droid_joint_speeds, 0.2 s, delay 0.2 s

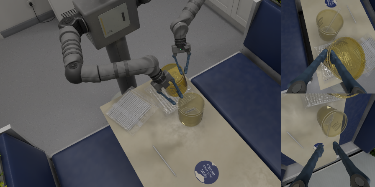R joints 96 22 -96 91 -127 71 -122, 658 16 1021, 47 28 -84, -3 95 30, 34. L joints 112 56 -125 131 75 -57 -105, 504 181 960, 48 -25 -84, -46 -89 0, 4. Camera 1215 -394 2092, -53 21 -82, 53 84 -13

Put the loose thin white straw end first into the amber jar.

[-0.21, 0.18, 0.14, -0.18, 0.21, -0.15, 0.00, 0.82, 0.00, 0.00, 0.00, 0.00, 0.00, 0.00, 0.00, 0.98]
